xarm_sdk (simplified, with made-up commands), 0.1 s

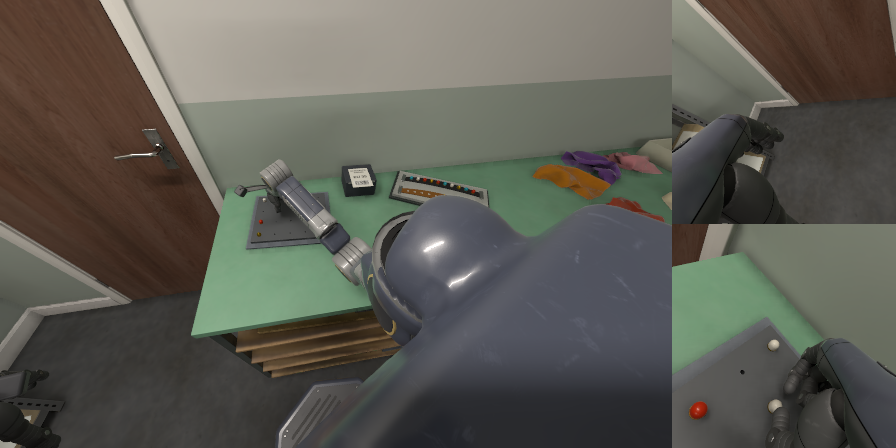R 625 -368 33, 0 0 -100, 89 -45 0, 6, tips 18 32 106, 18 63 107, 6 43 73, -10 40 66, -22 39 60. L 442 220 150, 0 0 -100, -100 0 0, 96, tips 15 12 123, 21 -106 124, 4 -106 125, -13 -107 122, -28 -104 102. Base. Head -50 48. Camera 84 -60 598, 43 -51 -75, -76 -65 0
right.set_servo_cartesian([625.3, -368.1, 32.5, -179.8, 0.0, 63.5])
right.set_gripper_position(57)
right.move_thumb(17.6, 31.5, 106.3)
right.move_index(17.8, 62.6, 107.4)
right.move_middle(5.9, 43.2, 73.4)
right.move_ring(-10.0, 40.2, 66.1)
right.move_little(-21.6, 39.0, 59.5)
left.set_servo_cartesian([441.5, 220.0, 149.7, 179.9, 0.0, -90.0])
left.set_gripper_position(850)
left.move_thumb(15.0, 12.0, 123.1)
left.move_index(21.1, -105.7, 124.2)
left.move_middle(4.0, -106.2, 125.3)
left.move_ring(-12.5, -106.9, 121.5)
left.move_little(-28.1, -104.4, 102.2)
base.move(0.0, 0.0, 0.0)
head.move(-49.7, 48.2)

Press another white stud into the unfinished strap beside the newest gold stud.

right.set_servo_cartesian([624.2, -368.7, 21.7, -179.8, 0.0, 63.5])
right.set_gripper_position(53)
right.move_thumb(17.6, 31.6, 106.3)
right.move_index(18.2, 61.4, 107.2)
right.move_middle(6.3, 43.2, 73.0)
right.move_ring(-10.2, 40.4, 65.6)
right.move_little(-21.0, 39.3, 59.6)
left.set_servo_cartesian([441.7, 220.2, 149.5, 179.9, 0.1, -90.0])
base.move(-0.1, -0.1, 0.0)
head.move(-49.6, 48.2)
